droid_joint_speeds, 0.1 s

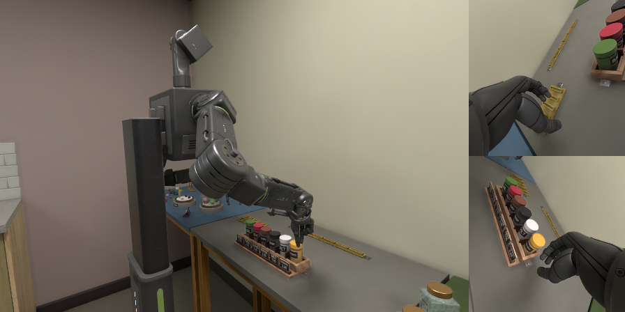R joints -53 49 18 120 69 -35 -37, 277 -351 966, 4 1 -100, 83 55 4, 12, tips 13 27 104, 20 52 106, 6 51 105, -8 34 56, -18 32 50. L joints -16 25 -13 121 -156 61 172, 372 165 957, 0 0 -100, -87 50 0, 45, tips 13 -10 105, 20 -68 105, 6 -68 106, -9 -34 55, -18 -33 50. Torso joints 938. Base. Camera -328 -899 1341, 55 83 -11, 83 -56 -3

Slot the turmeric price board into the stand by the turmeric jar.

[0.17, -0.07, 0.09, -0.10, 0.23, -0.39, -0.45, 0.85, 0.000, 0.000, 0.000, 0.000, 0.000, 0.000, 0.000, 0.000, 0.000, 0.000, 0.000, 0.000, 0.000, 0.000, 0.000, 0.00, -0.01, 0.00, 0.01, -0.01, 0.01, 0.01, 0.44, 0.000, 0.000, 0.000, 0.000, 0.000, 0.000, 0.000, 0.000, 0.000, 0.000, 0.000, 0.000, 0.000, 0.000, 0.000, -0.001, 0.000, 0.000, 0.00]
